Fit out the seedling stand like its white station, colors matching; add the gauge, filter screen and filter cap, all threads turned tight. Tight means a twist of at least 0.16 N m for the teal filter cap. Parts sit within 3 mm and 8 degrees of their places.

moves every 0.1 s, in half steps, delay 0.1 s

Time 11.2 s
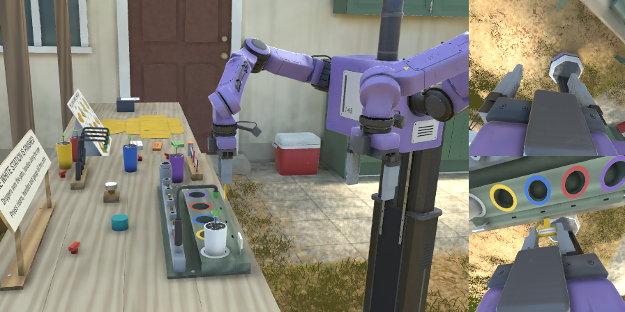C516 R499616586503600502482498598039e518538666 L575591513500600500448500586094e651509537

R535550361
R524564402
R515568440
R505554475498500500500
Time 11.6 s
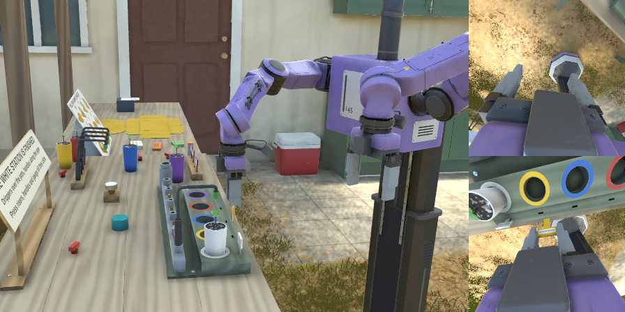C516 R503626570503600502482499598039e531552646 L575591513500600500448500586094e651509537

R501538492
R498520498
R498512500
hold
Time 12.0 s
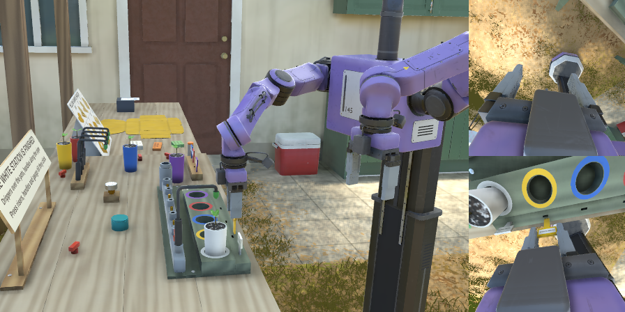C516 R503630570503600501482499598039e534556644 L575591513500600500449500586094e651509537

hold
R500500500
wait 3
R498500498
R493500497498500498500
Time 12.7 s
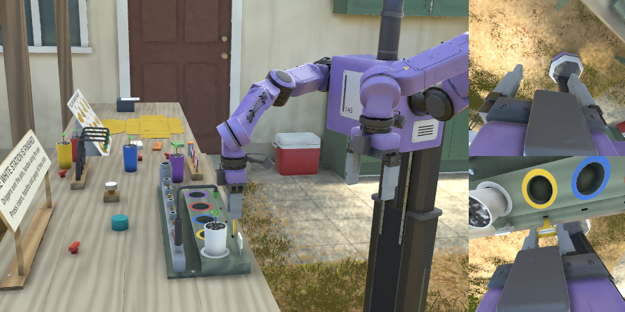C516 R503630569503600501482499598039e534557644 L575591513500600500448500586094e651509537

R491500498
R494506499
R496510499498500498500
R500514500
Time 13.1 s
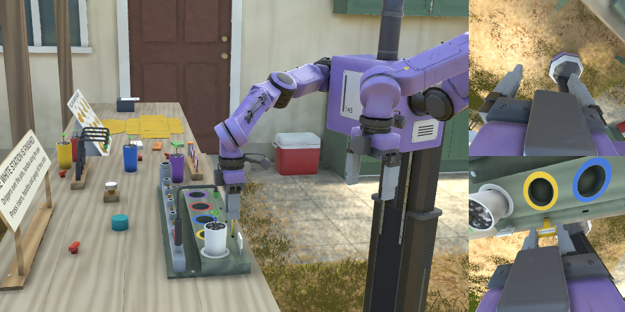C516 R502631569504600500482500598039e535558643 L575591513500600500448500586094e651509537

R500514500
R500514500
R500514500
R500514500
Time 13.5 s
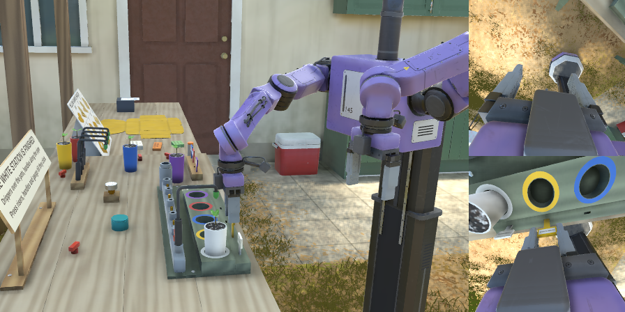C516 R502633569504600500482501598039e536560643 L575591513500600500448500586094e651509537

R500514500
R500516500
R500516500
R500516500
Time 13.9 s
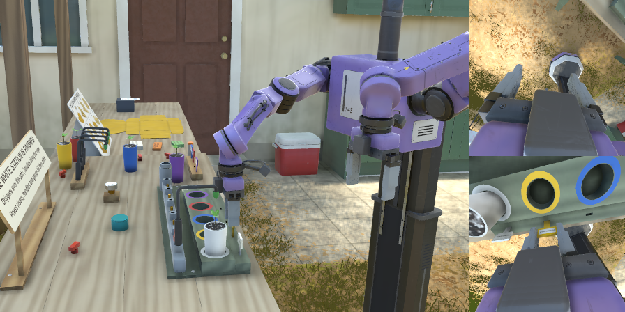C516 R502636569504600500482501598039e538562642 L575591513500600500448500586094e651509537

R500514500
R500514502
R500510500
hold
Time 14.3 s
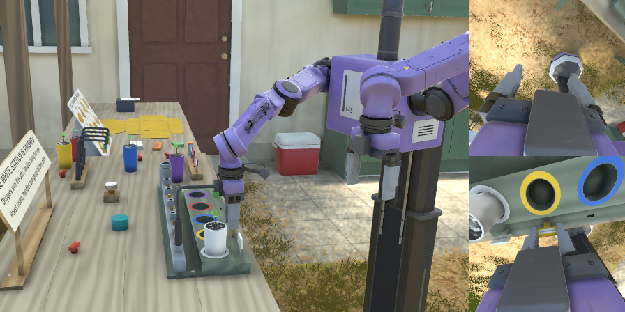C516 R502637569504600500482501598039e539564641 L575591514500600500448500586094e651509537

R498500500
hold
hold
hold
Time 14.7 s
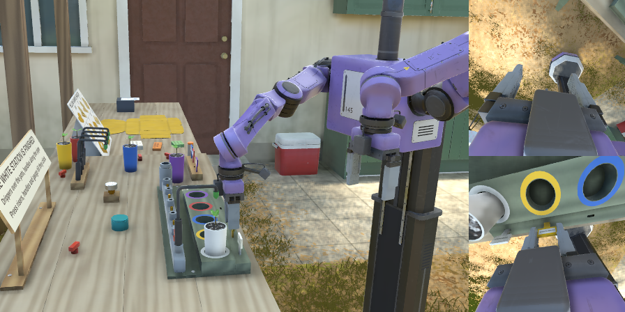C516 R502637569504600500482501598039e539564641 L575591513500600500448500586094e651509537

hold
hold
R500500500500500500511
hold
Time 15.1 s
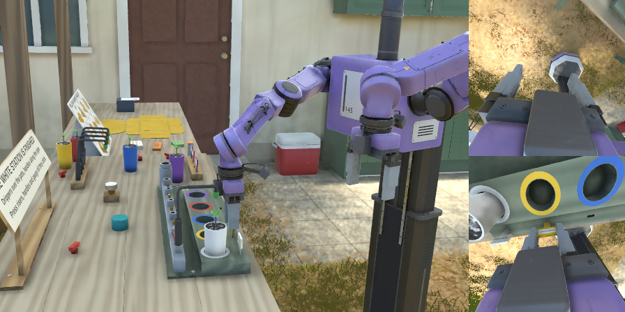C516 R502637569504600500482501598050e539564641 L575591513500600500448500586094e651509537

hold
hold
R500498502
R500478502
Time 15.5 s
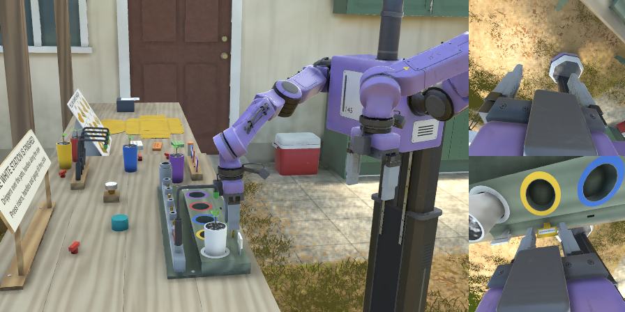C516 R502637569504600500482501598050e539564641 L575591513500600500448500586094e651509537

R497454505
R492432522
R487424549
R480432591500500500500
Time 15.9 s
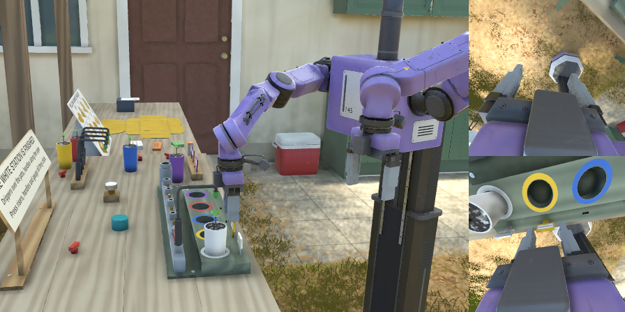C516 R501628571504600500482501598050e530554647 L575591513500600500448500586094e651509537

R473446629e407392633
R468464656500500500500e416408652
R466478669e432430657
R465488671e450446658
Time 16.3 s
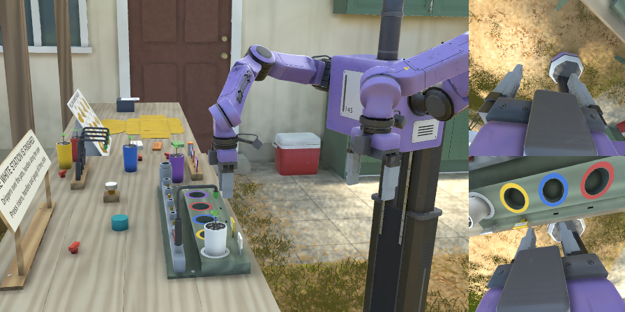C516 R495621597503600499482501598050e516537670 L575591514500600500449500586094e651509537

R465492671502500500500e464462655
R465494671e478472655
R465494673e490482654
R463494674e502490654
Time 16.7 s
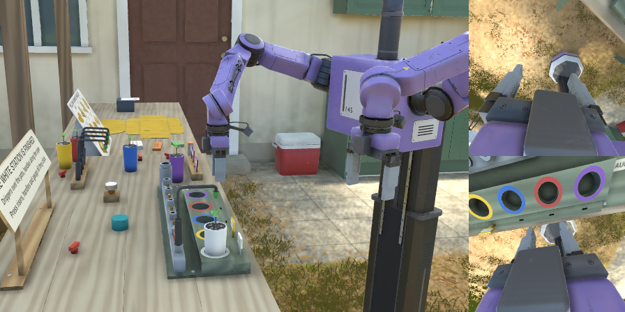C516 R490620621502600499482501598050e511531695 L575591513500600500448500586094e651509537

R463494674502500500500e512500652
R463496672e524508650
R463496672e533518646
R463496672e545526644
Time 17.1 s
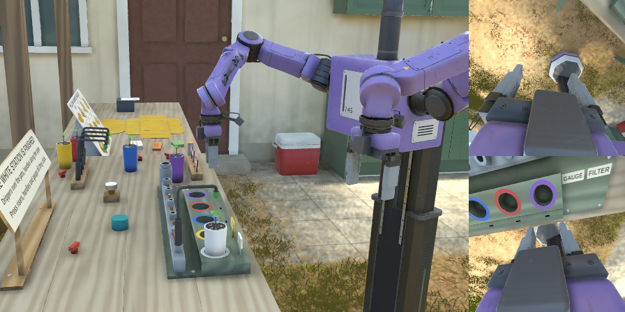C516 R484619649502600499482501598050e514532721 L575591514500600500448500586094e651509537

R463496674e554536638
R463496674502500502500e563546631
R463496674e567558618
R463496674e573570608
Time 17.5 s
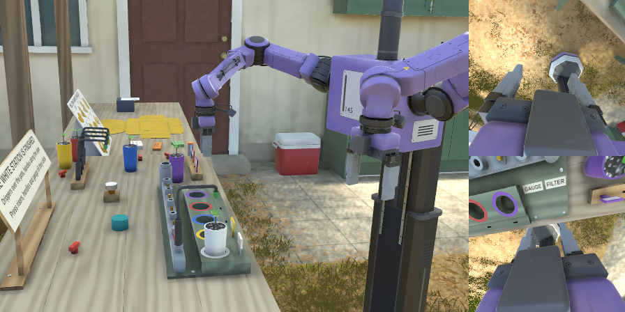C516 R477617680501600499482501598050e524539743 L575591514500600500448500586094e651509537

R463496674502500500497
R463498674502500500497
R463498674
R461498674504500501500
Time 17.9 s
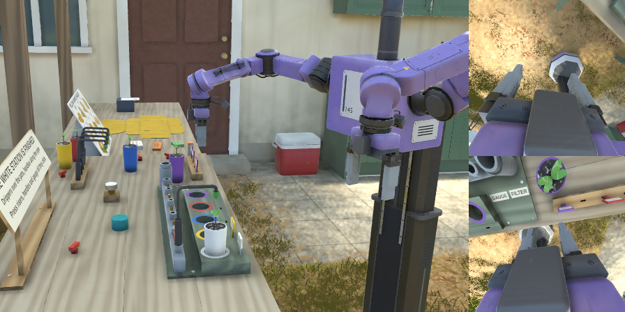C516 R471617704501600499482502598047e536552757 L575591514500600500448500586094e651509537

R462496676
R462500676
R464504676
R468520665
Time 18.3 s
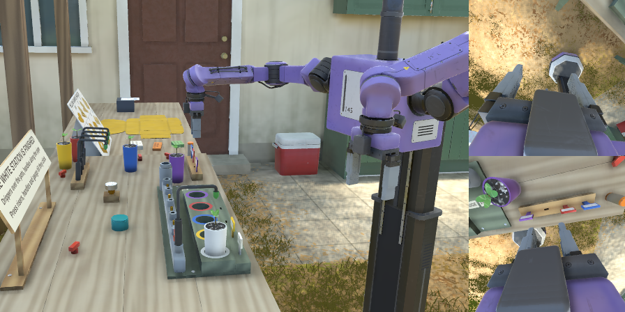C516 R464616735501600499482501598047e543561761 L575591514500600500448500586094e651509537

R471538650
R478556614
R487566574
R493558538
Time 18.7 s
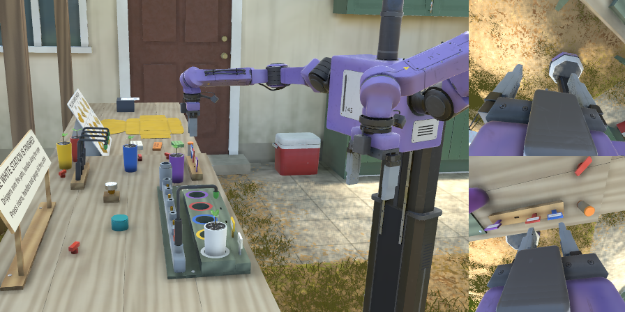C516 R461625752501600499482501598047e543562762 L575591514500600500448500586094e651509537

R497540517
R499522506
R500512502
hold
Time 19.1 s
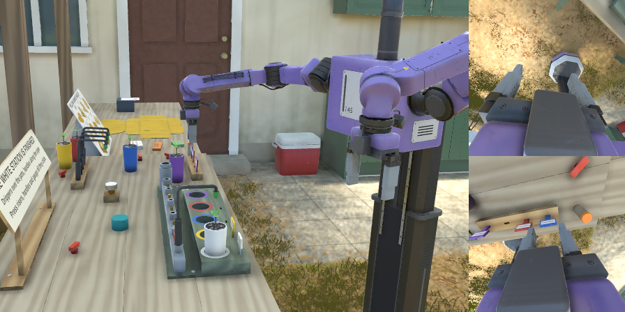C516 R460629753501600500482500598047e542561761 L575591513500600500448500586094e651509537

hold
hold
hold
R499516504
R499532506
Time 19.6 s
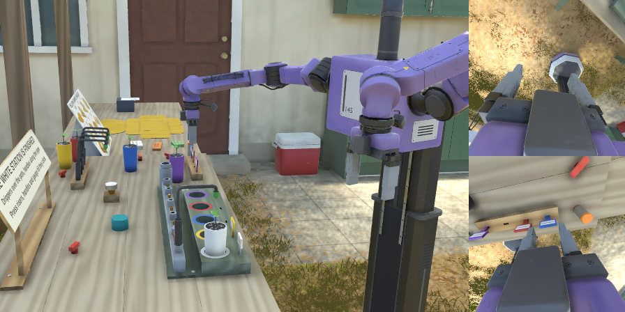C516 R460630754501600500482500598047e542561761 L575591514500600500448500586094e651509537

R499546506
R498546502
R500534500
R500520500500500502488
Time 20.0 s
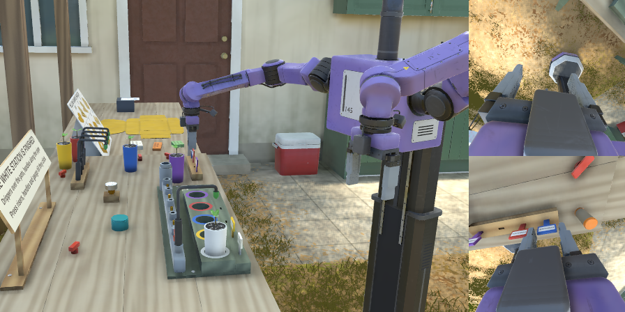C516 R460637754501600501482500598047e540559760 L575591514500600500448500586094e651509537

hold
hold
hold
R500498500500500500495
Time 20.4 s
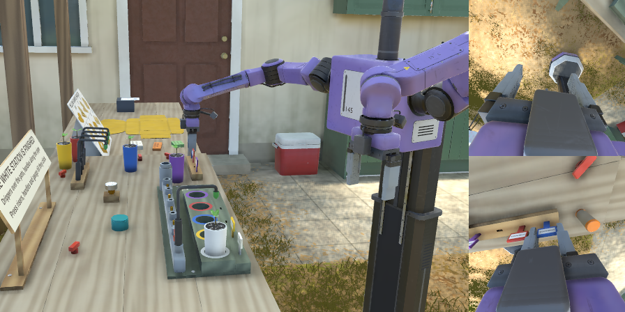C516 R460638754500600501482499598039e540559760 L575591513500600500448500586094e651509537

R500476500
R500448500
R500418500
R502400498
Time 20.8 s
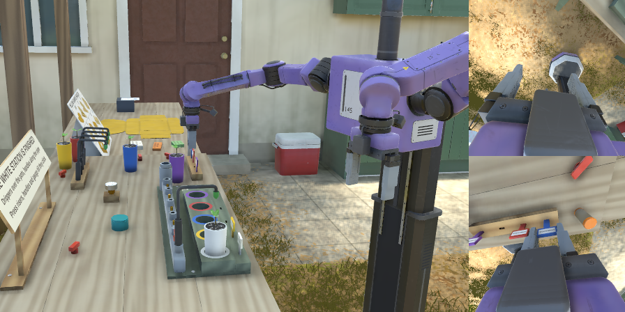C516 R460629754500600500482500598039e542561761 L575591514500600500448500586094e651509537

R505400483
R510412457500500498500
R520432419
R527450383
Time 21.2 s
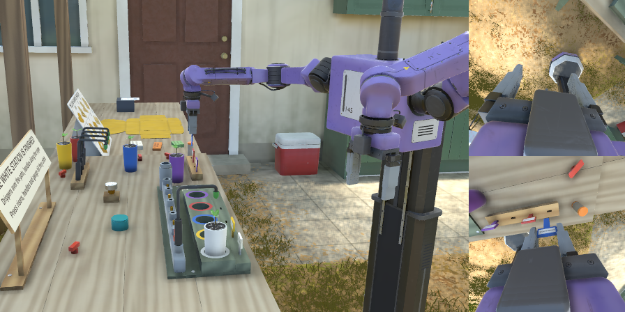C516 R461617749500600500482500598039e544562762 L575591514500600500448500586094e651509537

R534470357
R538486342
R539496336
R538502334
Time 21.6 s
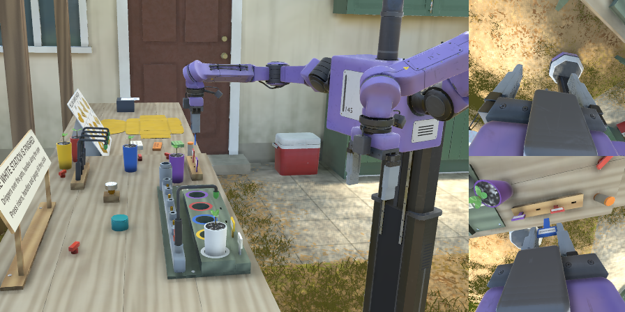C516 R467613725500600501482499598039e542559761 L575591513500600500448500586094e651509537

R539504336
R541506336
R541506336498500498500
R540506334
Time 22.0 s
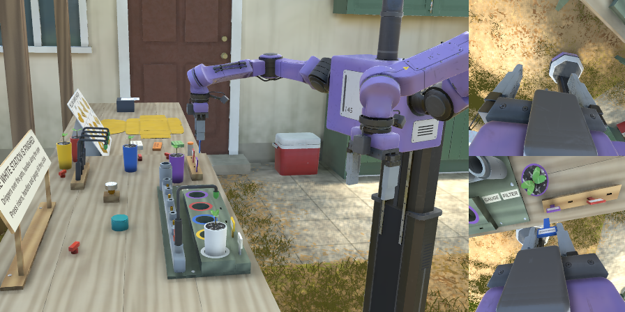C516 R474613695500600501482499598039e533549755 L575591514500600500448500586094e651509537

R540506334
R540506334498500498500
R541506336
R541506336
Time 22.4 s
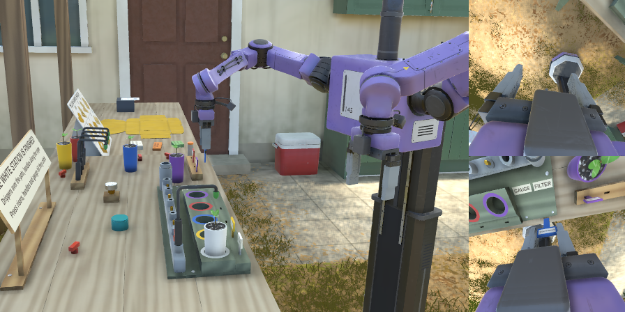C516 R480614668501600501482499598039e522537739 L575591513500600500448500586094e651509537

R541506336498500498500
R540504334e456462360
R538504334e463476356
R538504334e473488355
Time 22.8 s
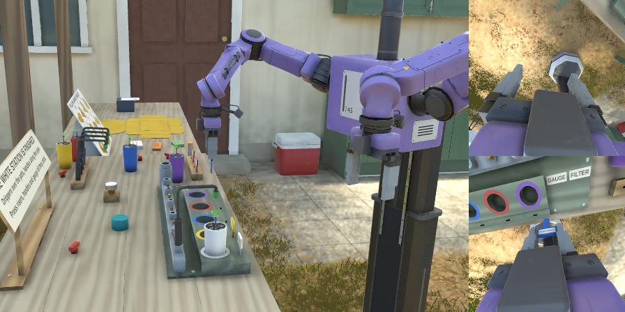C516 R486615645502600501482499598039e514529717 L575591513500600500448500586094e651509537

R538506334e483496353
R540506334498500498500e493506351
R540510334e502516349
R539516336e511528351
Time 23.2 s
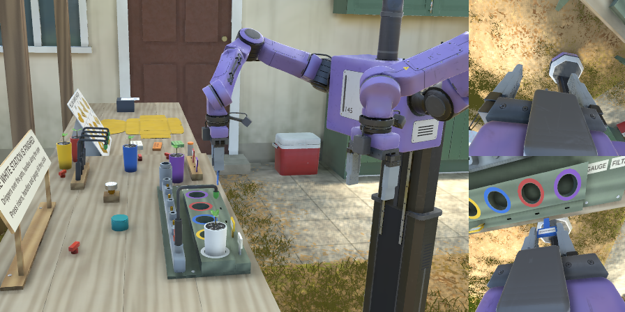C516 R492616619503600502482499598039e512529693 L575591513500600500448500586094e651509537

R537534349e518540358
R532550368e523550374
R523564406e519554407
R514568444e511552441
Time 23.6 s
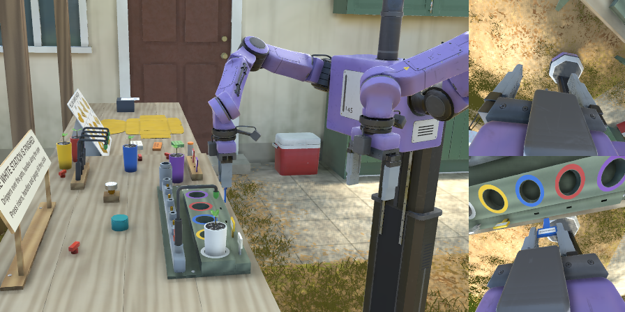C516 R498624596503600502482499598039e515537672 L575591513500600500448500586094e651508537

R505554475
R501538492
R500520498
R500512500500500500500
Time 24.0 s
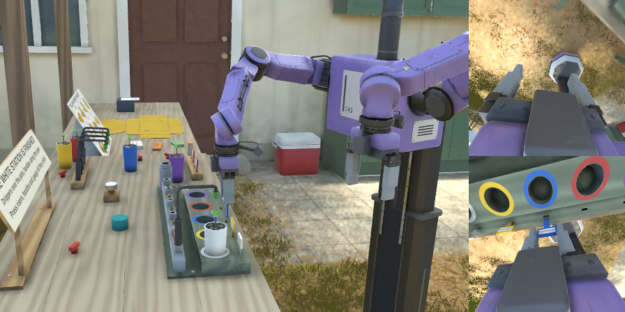C516 R498630594503600500482500598039e516542668 L575591514500600500449500586094e651509537

hold
hold
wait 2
R498498500
R498498498
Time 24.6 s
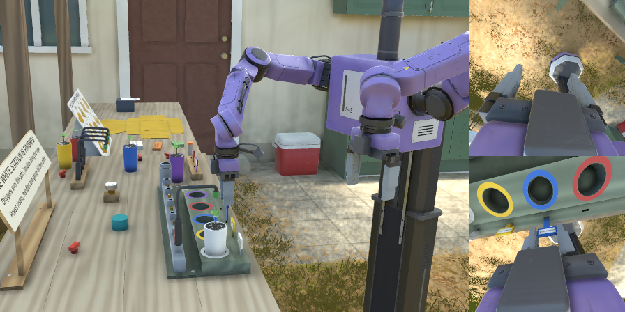C516 R498630594503600501482500598039e516542668 L575591513500600500448500586094e651509537

R498502498
R498508498
R498512500
R498514500
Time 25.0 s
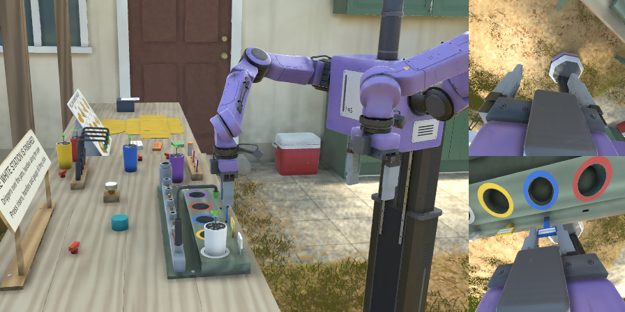C516 R498631593503600501482500598039e516543667 L575591513500600500448500586094e651509537

R500514500
R500514500
R500516500
R500516502
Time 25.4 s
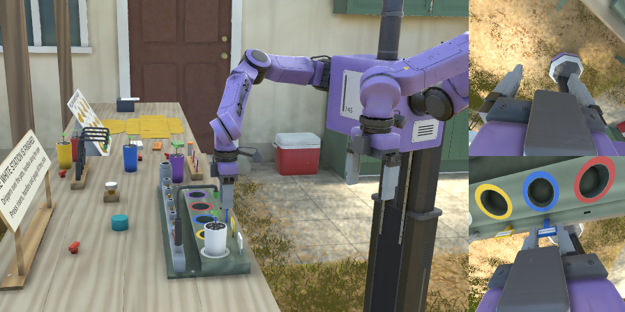C516 R498633593503600501482500598039e516544667 L575591513500600500448500586094e651509537

R500516502
R500514500
R500514500
R500514500
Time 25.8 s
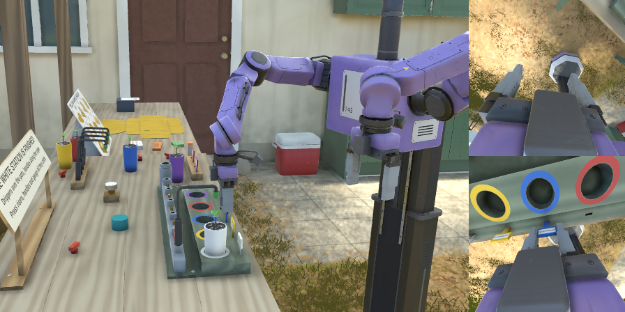C516 R498636593503600501482500598039e516545666 L575591513500600500448500586094e651509537

R500514500
R500514500
hold
R500500500
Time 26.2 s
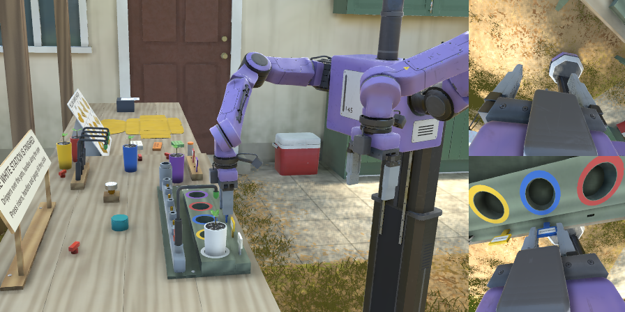C516 R498637593503600501482500598039e517546666 L575591514500600500448500586094e651508537

hold
hold
hold
hold
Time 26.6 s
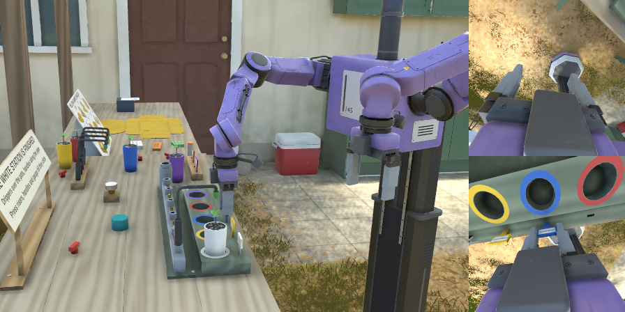C516 R498637593503600501482500598039e517546666 L575591513500600500448500586094e651509537

hold
R500500500500500500511
hold
hold
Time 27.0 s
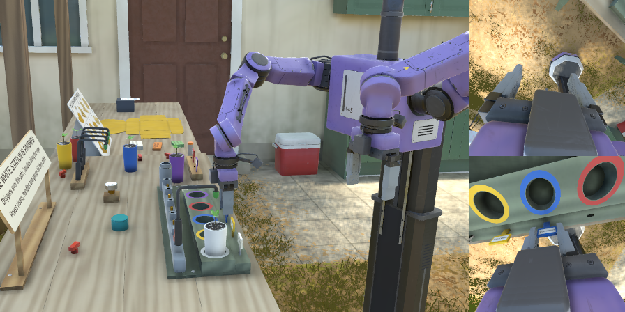C516 R498637593503600501482500598050e517546666 L575591513500600500448500586094e651509537

hold
hold
R500482502
R498460502
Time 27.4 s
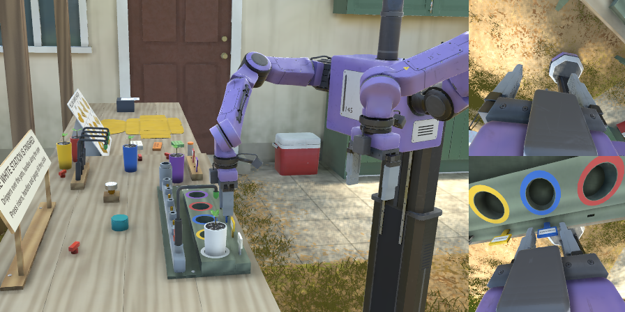C516 R498637593503600501482500598050e517546666 L575591513500600500448500586094e651509537

R495438515
R490426536
R483430574e480442577
R474440611e475444608
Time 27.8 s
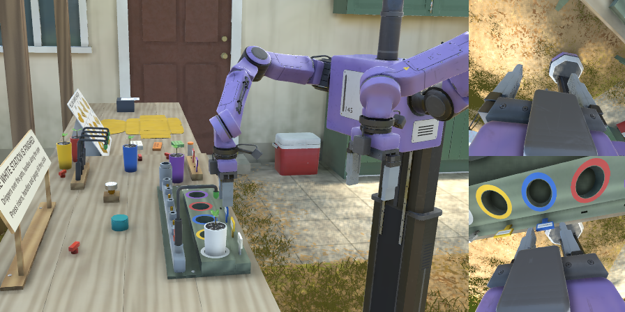C516 R497628596502600501482500598050e515537672 L575591513500600500448500586094e651509537

R467458638500500500500e476454633
R463474653e482466642
R465486659e490478644
R465492661e498490645
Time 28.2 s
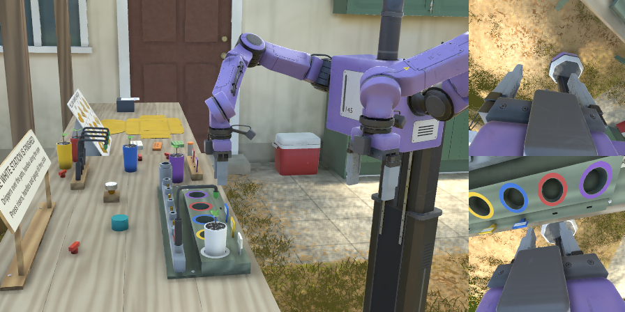C516 R491621621502600500482500598050e512531694 L575591514500600500449500586094e651509537

R465494661e509498645
R463494662e518506641
R463494663e530510641
R463494662502500502500e537522635
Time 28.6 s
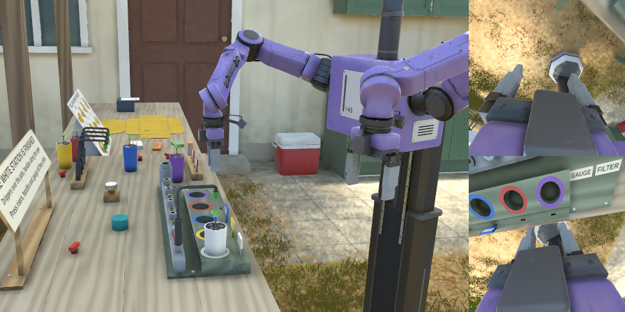C516 R484619647502600500482501598050e514531718 L575591513500600500448500586094e651509537

R463496663
R463496662
R463496662
R463496662500500500497
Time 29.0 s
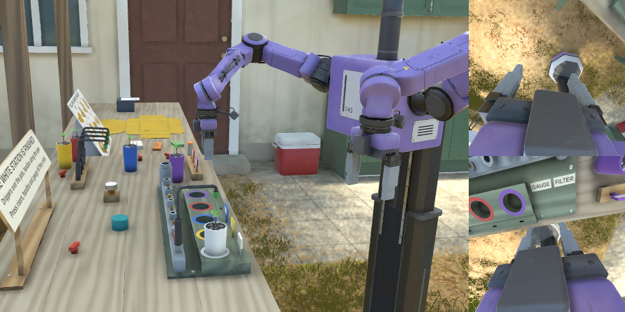C516 R478618673501600500482500598050e522536739 L575591514500600500448500586094e651509537

R463496662500502500497
R463496663
R463496663
R463496663
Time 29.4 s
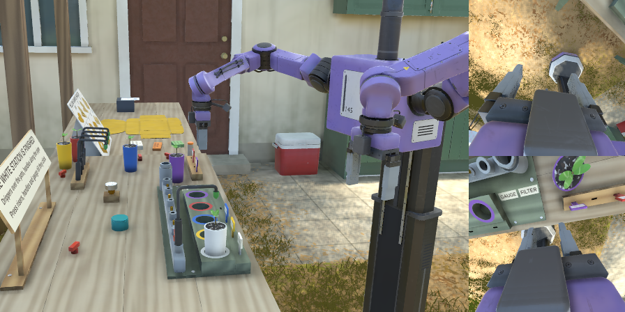C516 R473617696501600499482501598047e534548755 L575591514500600500448500586094e651509537

R463500662502500502500
R463506662e544562528
R465522653
R471540638
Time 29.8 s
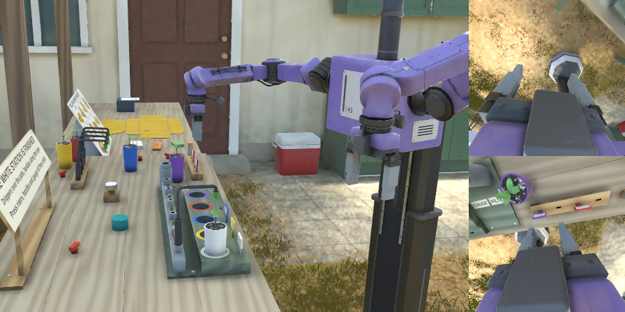C516 R466617722500600499482501598047e542560761 L575591514500600500448500586094e651508537

R479556606
R486564568
R492556536
R497540515
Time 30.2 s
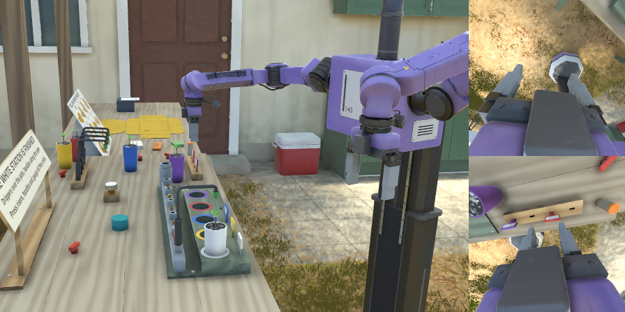C516 R463627738501600499482501598047e543561761 L575591514500600500448500586094e651508537

R499522504
R500512500
R500506500
hold
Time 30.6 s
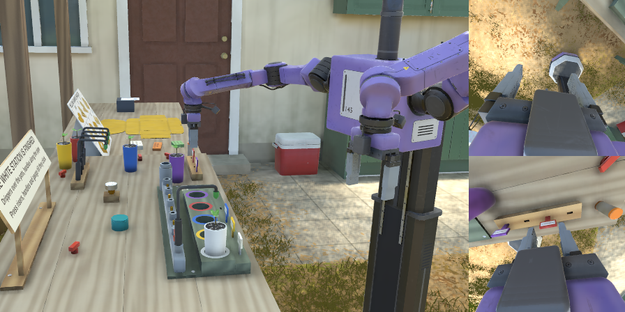C516 R463630739500600500482500598047e542561761 L575591513500600500448500586094e651508537

hold
hold
R500514502
R501528504500498500500
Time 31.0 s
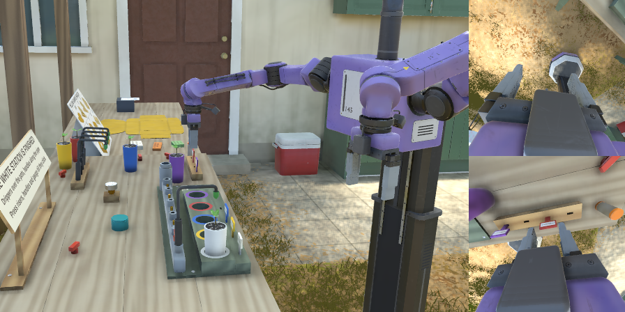C516 R463631739500600500482500598047e542561761 L575591513500600500448500586094e651508537

R501542506
R501544504
R500536502
R500520500500500500488
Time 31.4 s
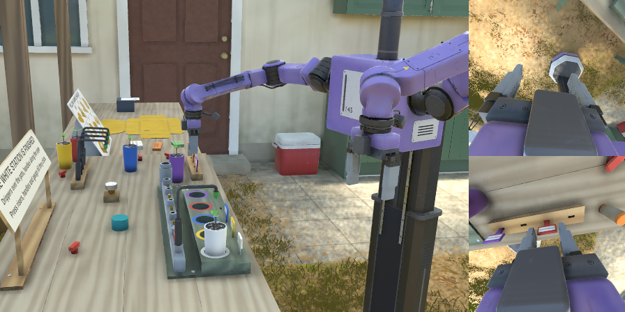C516 R463638740500600500482500598047e541559760 L575591514500600500448500586094e651508537

hold
R502502500
hold
R502498500
R502474500500500500495
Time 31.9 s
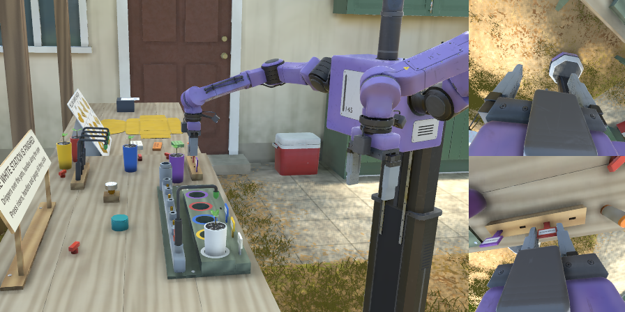C516 R463638739500600500482500598039e540559760 L575591513500600500448500586094e651508537

R502446498
R504420489
R507408474
R517410436
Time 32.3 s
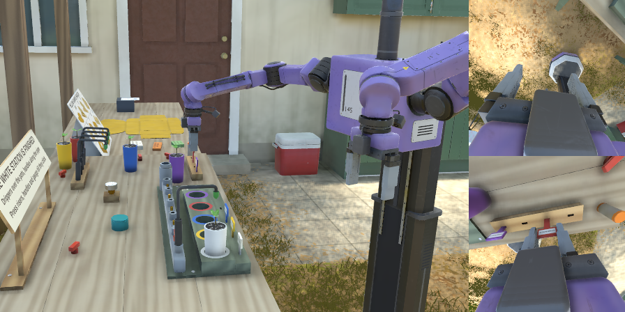C516 R463628738500600500482500598039e543562761 L575591514500600500448500586094e651508537

R524418400
R532436366
R539452346500498498500
R543468335
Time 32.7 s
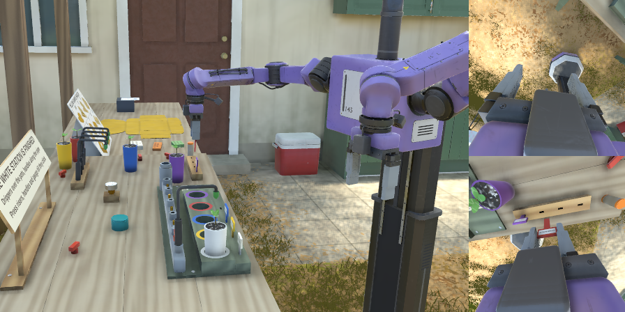C516 R467617723500600501482499598039e541558760 L575591514500600500448500586094e651508537

R544478333
R544486331499500496500
R544490331
R543492329
